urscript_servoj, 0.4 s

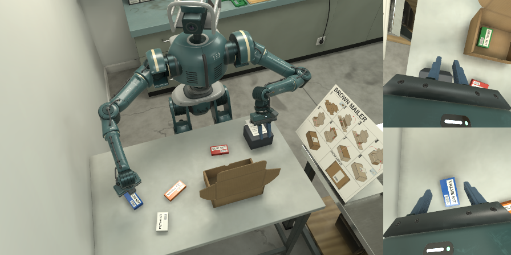R joints 82 53 -100 61 88 -96 -15, 466 -474 87, -35 -15 -92, -40 92 0, 78. L joints 49 53 -55 132 48 -96 -115, 420 201 159, 44 0 -90, 1 -100 0, 28. Torso joints 437. Base. Camera 1217 -277 1284, -64 11 -76, 25 96 -8
servoj([1.4390, 0.9223, -1.7438, 1.0697, 1.5333, -1.6685, -0.2557]) # right
rq_move(75) # right
servoj([0.8525, 0.9221, -0.9541, 2.3110, 0.8351, -1.6680, -2.0036]) # left
rq_move(190) # left
set_torso([0.437])
set_base([0.000, 0.000, 0.0000])

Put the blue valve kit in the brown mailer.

servoj([1.3406, 0.8629, -1.7369, 0.9755, 1.5237, -1.5802, -0.2789]) # right
set_base([0.000, 0.000, 0.0006])
